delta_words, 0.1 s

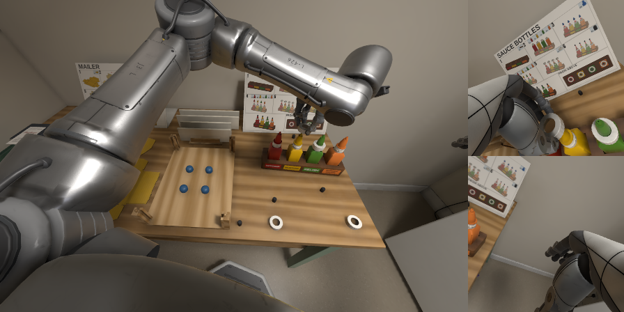R 571 283 233, 0 100 0, 33 0 94, 104, tips 9 -10 133, 25 112 135, 6 113 135, -11 113 131. L 238 328 425, 0 100 -1, 19 0 -98, 33, tips 14 -23 134, 26 -73 136, 6 -72 135, -11 -47 60. Base. Camera 530, 0 75 66, 100 0 0

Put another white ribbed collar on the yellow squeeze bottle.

R tipaway 0m500500500 L left 1 down 18 away 1 tipaway 0 close 15t500480496i498512497m500507498r500500500 B500500500
